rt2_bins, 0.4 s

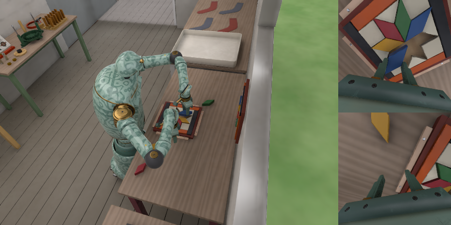R 371 -219 59, 0 0 -100, -26 97 0, 56. L 461 -19 77, -1 1 -100, -44 90 1, 37. Base. Camera 442 -1083 1242, -6 67 -74, 100 -1 -9

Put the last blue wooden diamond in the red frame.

0 128 128 128 128 128 128 125 127 126 120 126 128 128 183 128 128 128
